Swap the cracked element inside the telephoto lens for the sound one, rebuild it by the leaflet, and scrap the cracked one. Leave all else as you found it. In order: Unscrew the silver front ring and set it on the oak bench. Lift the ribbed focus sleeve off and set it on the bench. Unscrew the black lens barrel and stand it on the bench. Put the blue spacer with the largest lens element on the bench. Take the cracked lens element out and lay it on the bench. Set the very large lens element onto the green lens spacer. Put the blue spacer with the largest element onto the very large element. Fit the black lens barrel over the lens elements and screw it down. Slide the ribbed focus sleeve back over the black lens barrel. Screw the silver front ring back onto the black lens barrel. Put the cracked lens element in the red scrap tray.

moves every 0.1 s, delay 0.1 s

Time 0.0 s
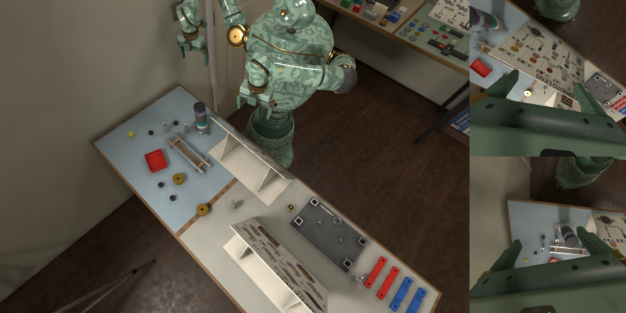C561 R451708489500600499591500459110e472632556 L518693403500600500591500459110e589653407

hold
R500497501 L501497501
R501491501e499494502 L501491501e501487506
R501484501e497486503 L501483502e501477510
R501477502e497481503 L501475502e501473511
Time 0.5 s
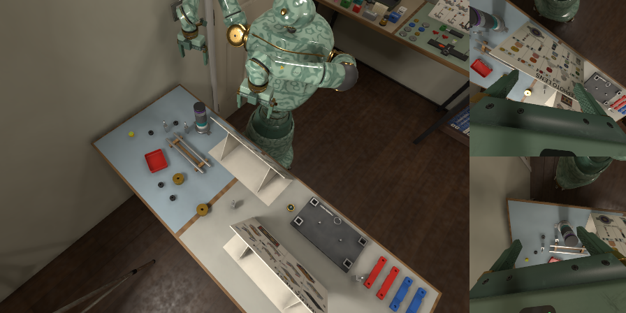C561 R451705489500600499591500459110e472631556 L518691403500600500591500459110e589651408

R501474502e499480503 L501474501499500500500e500475510
R500477500e499480502 L500477500e499478508
R500480499e498481501 L500480500e499480506
R500483500e497481501 L500483500e500482505
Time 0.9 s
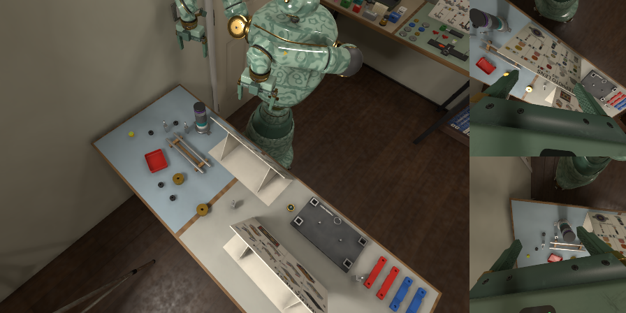C561 R451695489500600499591500459110e471623558 L518680404500600499591500459110e589640412

R500482501e497481502 L500482500e500482505
R500480500e497480501 L500480500e499481505
R500480500e497480501 L500480500e499481505
R500481500e497480501 L500481500e499481504
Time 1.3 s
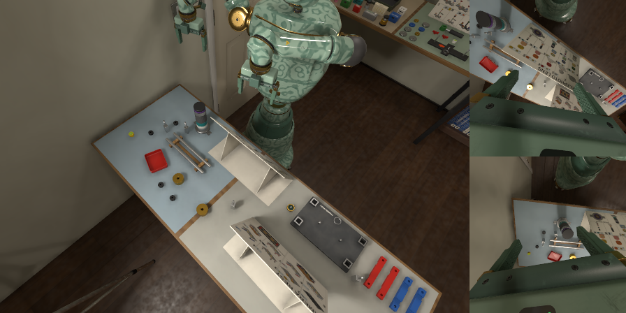C561 R451687489500600499591500459110e470614558 L518672404500600499591500459110e588632415

R500481499e497480500 L500482499e499482504
R500484499e495481499 L500485499e499484502
R501491499e494487500 L500492500501500500500e500490500
hold
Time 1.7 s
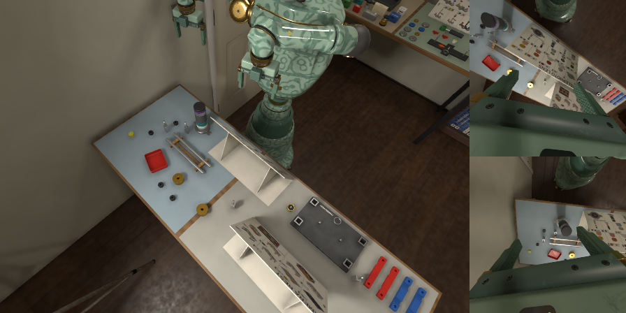C561 R451679489500600499591500459110e468606557 L518665403500600499591500459110e588624416

R500500500 L500500499
hold
hold
hold
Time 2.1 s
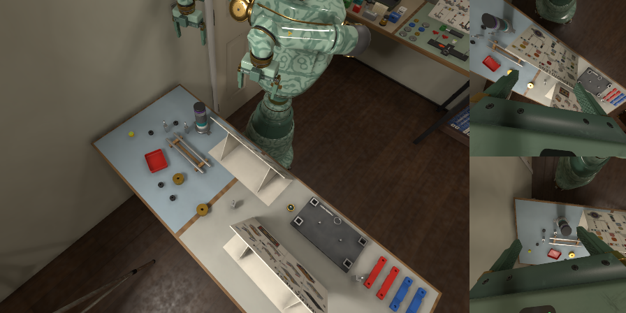C561 R451680489500600499591500459110e467605557 L518665403500600500591500459110e588623416

B501502497
B506508489
B512517478
B518525467
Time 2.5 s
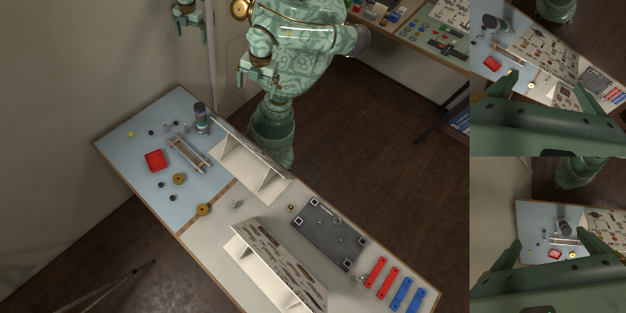C561 R452680490500600499590499457110e469605557 L517665402500600500590500457110e587623415

B523531458
B526535453
B527537451
B527536452
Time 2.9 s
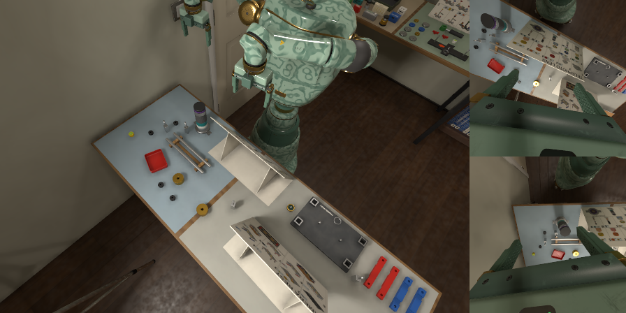C561 R458679489500600499584500446110e482605555 L512665394500600500584500446110e583623399

B524532456
B520526464
B514519474
B508511486
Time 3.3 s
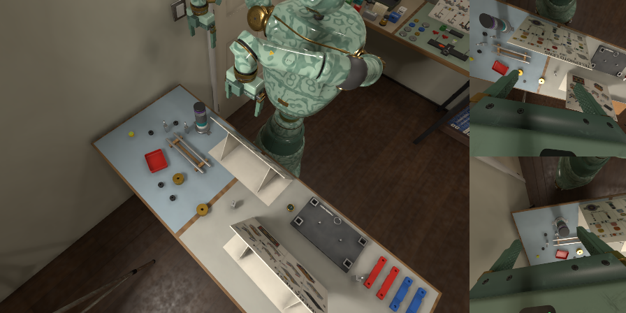C561 R464679487500600499577500436110e497605550 L505665387500600500577500436110e576623382

hold
hold
hold
hold
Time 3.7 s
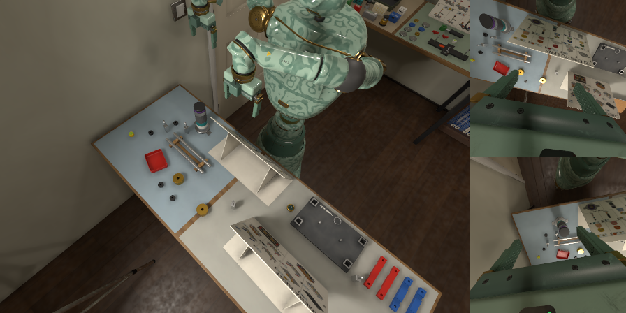C561 R464679488500600499576500435110e499605549 L504665387500600500576500435110e575623379

hold
hold
R500500502499501500500
R497501504498503499500
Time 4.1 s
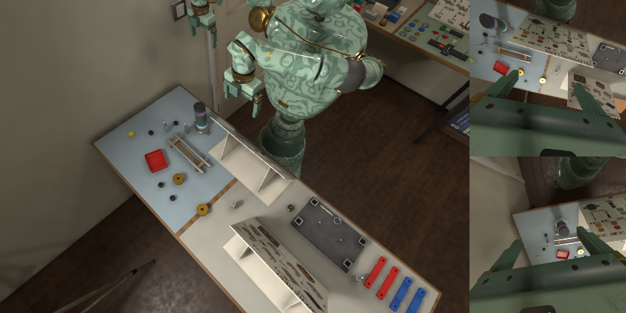C561 R464679488500600499576500435110e499605549 L504665386500600500576500435110e575623379

R494503506496507499500e496511513
R492506509495511498500e494519520
R490510511493513497500e493526524
R489514511492515495500e491532526
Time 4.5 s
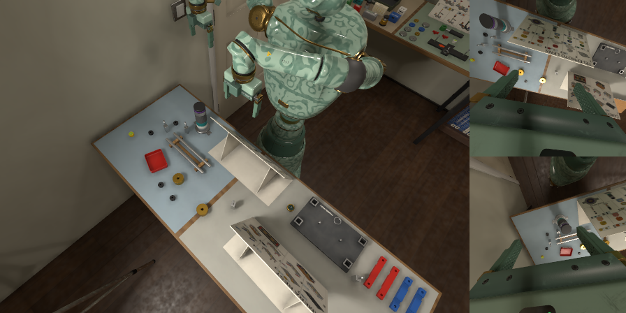C561 R462682491502600492567493426110e498609554 L504665386500600500576500435110e575623379

R490519510491517493500e488539527
R491525506491517492500e485545525
R493531499492517490500e480550519
R495535492494515489500e476554513
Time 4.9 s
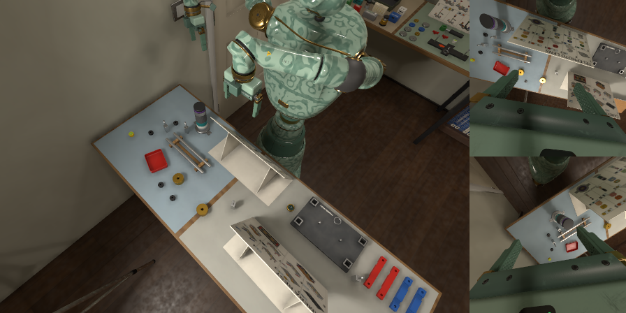C561 R457691494509597477545476414110e493626566 L504665386500600500576500435110e575623379

R498537483495513488500e472555504
R502538475497510488500e469553494
R505537468500508489500e466548483
R508533463503505492500e465541475
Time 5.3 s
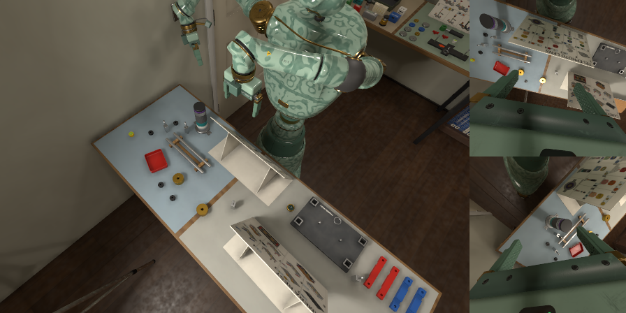C561 R457708485522592469524464410110e481649568 L504665387500600500576500435110e575623379

R509529460506503495500e464532467
R509524460508501498500e466523461
R507519463509500501500e469516459
R504514467509500505500e474507459
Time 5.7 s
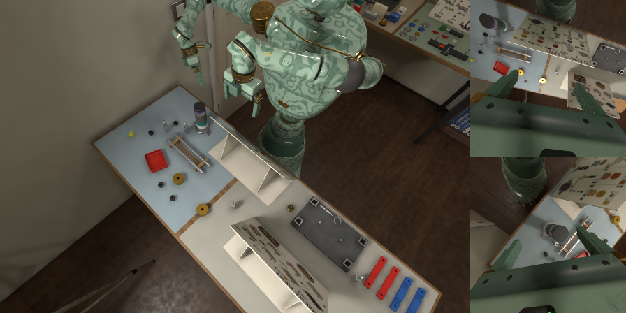C561 R460720468527593477518472406110e466664554 L504665386500600500576500435110e575623379

R501510472510501508500e478495460
R498506477510501510500e482486462
R495503482508501511500e487483465
R493501486507501511500e491485472
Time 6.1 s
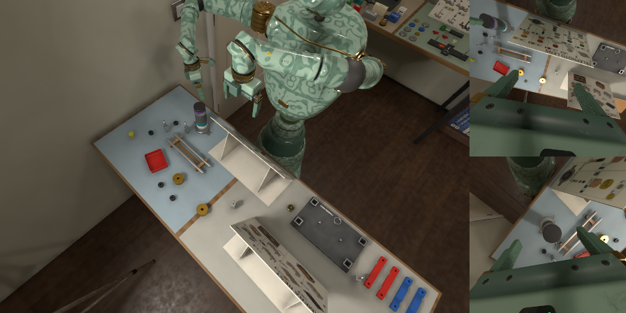C561 R460724456515598491520489403110e456663536 L504665386500600500576500435110e575623379

R492499490506501510500e493485477
R493498494504501508500e497488483
R495497496503501505500e497493490
R498498498501500503500e500497495
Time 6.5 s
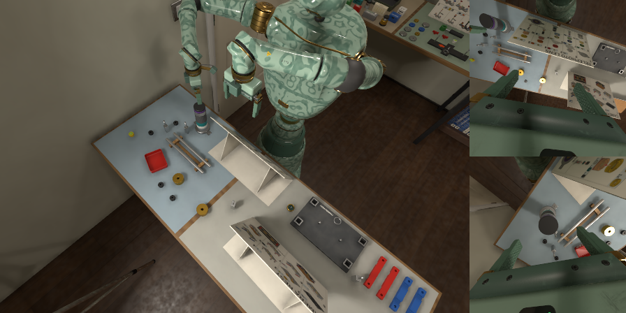C561 R456723452502600499519499402110e453657525 L504665386500600500576500435110e575623379

R499500500500500501500e500499499
hold
hold
hold
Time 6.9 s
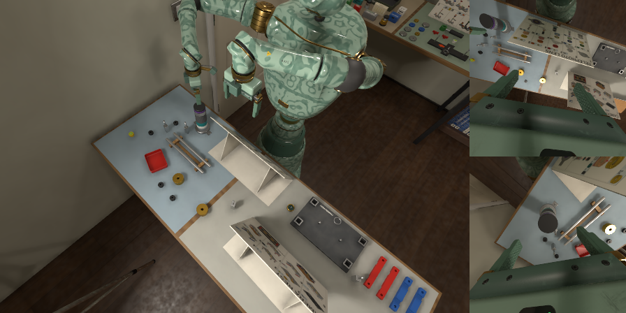C561 R456723452500600500518500402110e453656524 L504665386500600500576500435110e575623379

R501504500500507500470
R500509500500515500500
R500516500501525500500
R500521500501533500500
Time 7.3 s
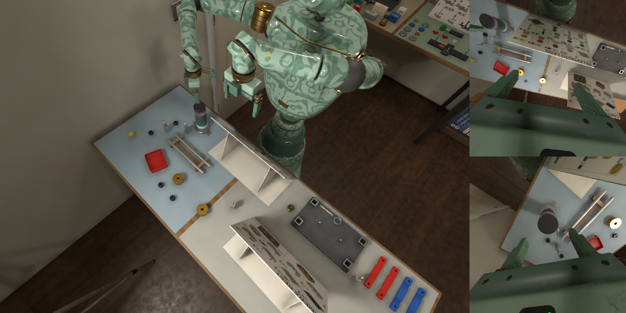C561 R456726452500600500503500400080e453657524 L504665386500600500576500435110e575623379

R499524500500537500500
R499523501500537501500
R500518501500529501500
R500512500500520500500
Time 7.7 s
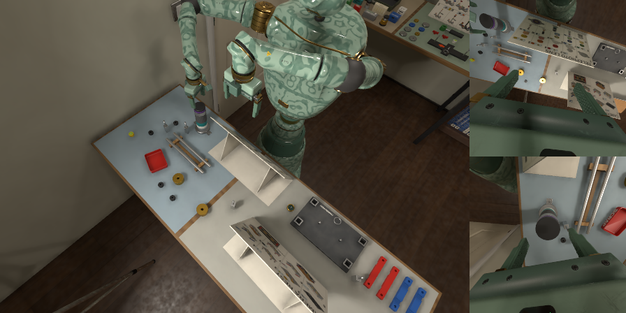C561 R455736452500600500452500412080e452659522 L504665386500600500576500435110e575623379

R500505500500510500500
R500501500500503500500
hold
hold
R501500501
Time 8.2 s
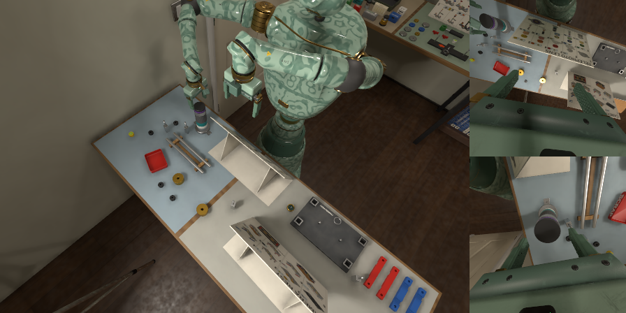C561 R455739452500600500441500420080e452660521 L504665386500600500576500435110e575623379

hold
hold
hold
R501508500
R501517500
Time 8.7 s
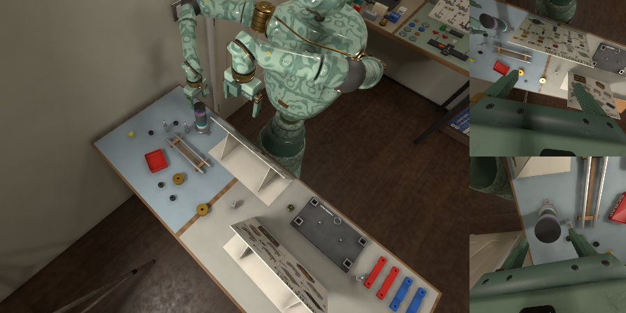C561 R455739452500600500441500419080e452660521 L504665386500600500576500435110e575623379

R500525500
R500528501
R501526501
R501521500
